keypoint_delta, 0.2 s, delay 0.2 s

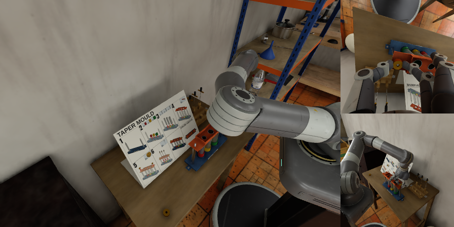R 278 638 653, -10 99 -11, -56 -15 -82, 19, tips 0 -21 175, 30 94 177, 0 21 178, -30 95 176. Base. Camera 822, -1 69 72, 100 1 0

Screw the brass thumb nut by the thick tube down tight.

R504499497492498484496502521t500526488i500500500m500460479r500500500 B500500500
